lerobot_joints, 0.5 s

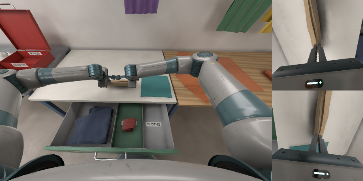R joints 83 13 -100 103 48 -82 7, 653 27 242, 52 0 -85, 85 0 52, 8. L joints 77 46 -94 117 45 -75 -11, 653 220 241, 52 0 -85, -85 0 -52, 8. Torso joints 693. Base. Head 0 51. Camera 132 2 792, 62 0 -78, 0 -100 0
{"right_j1.pos": 82.7, "right_j2.pos": 13.1, "right_j3.pos": -100.5, "right_j4.pos": 103.2, "right_j5.pos": 48.0, "right_j6.pos": -82.3, "right_j7.pos": 6.9, "right_grip.pos": 6, "left_j1.pos": 77.1, "left_j2.pos": 46.1, "left_j3.pos": -93.6, "left_j4.pos": 117.0, "left_j5.pos": 44.9, "left_j6.pos": -74.7, "left_j7.pos": -11.5, "left_grip.pos": 6, "t1.pos": 692.9, "forward.pos": 0.0, "left.pos": 0.0, "turn_left.pos": 0.0, "pan.pos": 0.1, "tilt.pos": 51.5}

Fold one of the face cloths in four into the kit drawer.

{"right_j1.pos": 79.5, "right_j2.pos": 12.0, "right_j3.pos": -106.2, "right_j4.pos": 111.0, "right_j5.pos": 34.0, "right_j6.pos": -87.9, "right_j7.pos": 17.9, "right_grip.pos": 6, "left_j1.pos": 70.4, "left_j2.pos": 48.4, "left_j3.pos": -96.0, "left_j4.pos": 125.4, "left_j5.pos": 26.2, "left_j6.pos": -76.6, "left_j7.pos": -2.1, "left_grip.pos": 5, "t1.pos": 694.4, "forward.pos": -0.1, "left.pos": 0.0, "turn_left.pos": 0.0, "pan.pos": 0.1, "tilt.pos": 51.5}
